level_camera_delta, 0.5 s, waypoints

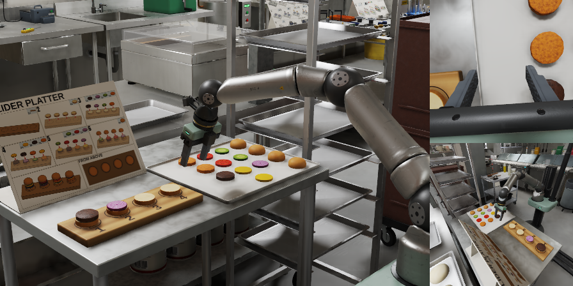R -63 651 1767, -24 94 25, 71 0 70, 66. Camera 725, 0 32 95, 100 0 0

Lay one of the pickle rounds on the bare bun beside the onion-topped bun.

R613513650500500500500
